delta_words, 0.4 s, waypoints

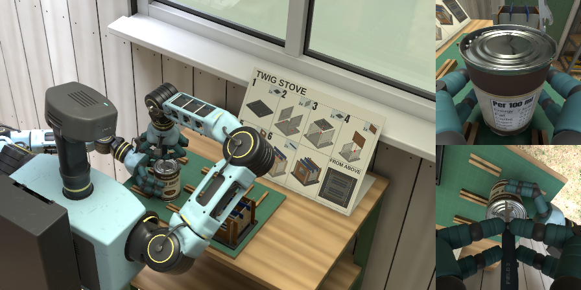R -124 1234 1382, -3 98 17, -99 -5 11, 2, tips 19 -10 106, 19 8 104, -19 15 107, -19 -13 107. L -120 1349 1409, 84 25 -48, -50 0 -87, 64, tips 19 39 131, 19 -41 131, -19 -42 131, -19 42 131. Base. Camera 1415, 1 65 76, 100 -2 0

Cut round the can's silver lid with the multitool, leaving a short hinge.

R left 4 down 1 near 25 tipnear 11 tipleft 2 open 2t500499500i500501501m500494496r500506496 L down 2 away 1 tipaway 0 close 15t500491499i500517499m500517499r500484499 B500500500
